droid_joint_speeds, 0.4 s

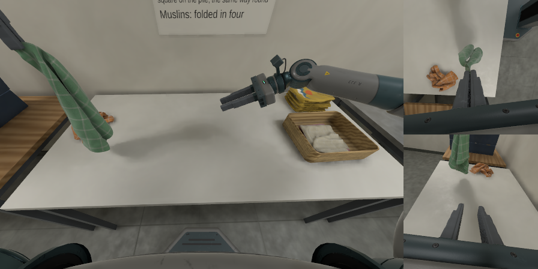R joints 93 55 -94 110 -42 40 -55, 574 -87 250, 4 88 -47, 100 -5 0, 33. L joints 147 55 -115 89 123 -113 -43, 498 425 477, -1 -4 -100, -97 -23 1, 2. Torso joints 654. Base. Head 0 49. Camera 133 0 576, 66 0 -75, 0 -100 0

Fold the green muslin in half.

[0.00, 0.00, 0.00, 0.00, 0.00, 0.00, 0.00, 0.75, -0.07, -0.32, 0.11, -0.06, 0.14, 0.07, 0.06, 1.00, 0.000, 0.000, 0.000, 0.000, 0.00, 0.00]
